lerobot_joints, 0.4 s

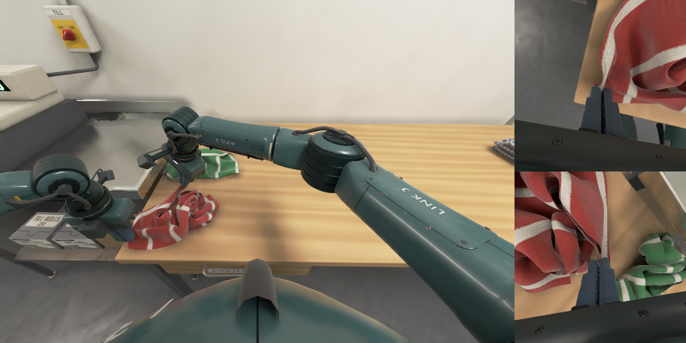R joints 84 -17 -86 55 -101 73 -72, 481 218 895, 13 29 -95, 56 77 31, 2. L joints 73 82 -83 130 -98 83 51, 325 322 859, 1 -2 -100, 5 -100 2, 2. Torso joints 345. Base. Head 0 43. Camera 112 0 1278, 73 0 -68, 0 -100 0
{"right_j1.pos": 83.5, "right_j2.pos": -16.6, "right_j3.pos": -86.0, "right_j4.pos": 55.5, "right_j5.pos": -100.7, "right_j6.pos": 72.7, "right_j7.pos": -72.3, "right_grip.pos": 2, "left_j1.pos": 72.6, "left_j2.pos": 82.2, "left_j3.pos": -83.1, "left_j4.pos": 129.9, "left_j5.pos": -98.1, "left_j6.pos": 82.6, "left_j7.pos": 50.8, "left_grip.pos": 2, "t1.pos": 344.9, "forward.pos": 0.0, "left.pos": 0.0, "turn_left.pos": 0.0, "pan.pos": 0.1, "tilt.pos": 43.1}

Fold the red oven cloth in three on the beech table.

{"right_j1.pos": 89.7, "right_j2.pos": -9.3, "right_j3.pos": -83.4, "right_j4.pos": 68.3, "right_j5.pos": -100.2, "right_j6.pos": 78.4, "right_j7.pos": -57.8, "right_grip.pos": 0, "left_j1.pos": 78.9, "left_j2.pos": 83.4, "left_j3.pos": -75.3, "left_j4.pos": 132.0, "left_j5.pos": -89.7, "left_j6.pos": 87.4, "left_j7.pos": 39.8, "left_grip.pos": 0, "t1.pos": 345.1, "forward.pos": 0.0, "left.pos": 0.0, "turn_left.pos": 0.0, "pan.pos": 0.1, "tilt.pos": 43.1}
